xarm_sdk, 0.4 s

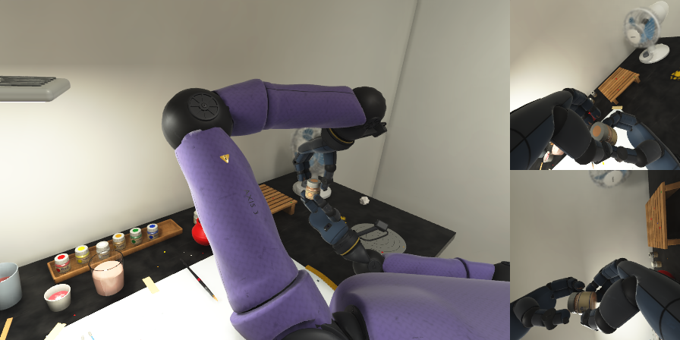R 525 201 993, -20 59 78, 88 46 -12, 23, tips 14 15 106, 26 54 108, 7 54 108. L 521 203 1034, 0 -1 -100, -76 -65 1, 40, tips 17 -12 106, 26 -68 107, 7 -68 107. Camera -95 322 1307, 92 2 -39, 4 -100 6
right.set_servo_cartesian([524.7, 201.1, 993.2, -9.0, -37.7, -57.0])
right.set_gripper_position(234)
right.move_thumb(14.0, 15.4, 105.9)
right.move_index(26.3, 53.8, 107.8)
right.move_middle(7.2, 53.8, 107.8)
left.set_servo_cartesian([521.2, 202.8, 1033.9, 179.5, -0.3, -49.5])
left.set_gripper_position(413)
left.move_thumb(17.1, -12.2, 105.8)
left.move_index(26.3, -68.0, 106.5)
left.move_middle(7.2, -68.0, 106.5)

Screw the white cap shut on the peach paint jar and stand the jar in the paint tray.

right.set_servo_cartesian([524.8, 200.9, 993.4, -8.8, -37.6, -57.1])
right.set_gripper_position(79)
right.move_thumb(19.3, 41.5, 99.3)
right.move_index(26.3, 36.7, 99.8)
right.move_middle(7.2, 41.9, 102.8)
left.set_servo_cartesian([521.2, 202.6, 1034.0, 179.5, -0.3, -49.7])
left.set_gripper_position(259)
left.move_thumb(17.2, -19.6, 105.8)
left.move_index(26.3, -59.1, 106.5)
left.move_middle(7.2, -59.1, 106.5)
